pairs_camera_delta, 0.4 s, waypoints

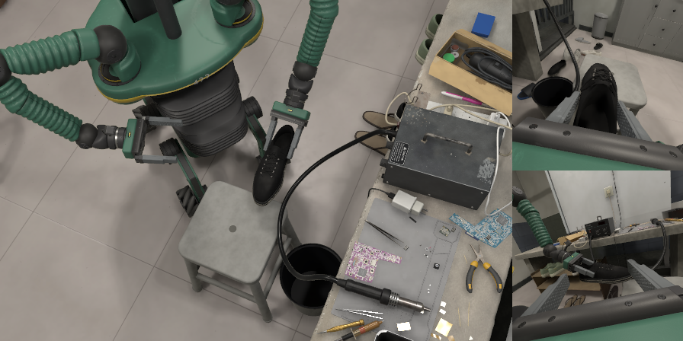R -234 -86 1529, 100 6 -3, -6 90 -42, 110. L 69 -60 1627, -30 95 13, -91 -33 27, 67. Base. Camera 1949, -10 -45 -89

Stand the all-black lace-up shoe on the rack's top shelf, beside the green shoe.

R: position x=+0 y=+0 z=+0 rotation rx=+0.0 ry=-0.1 rz=+0.1 | L: position x=+70 y=-123 z=+50 rotation rx=-0.7 ry=-2.0 rz=-3.1 grip=-9 | base forward=+0 left=+0 turn_left=+0.0
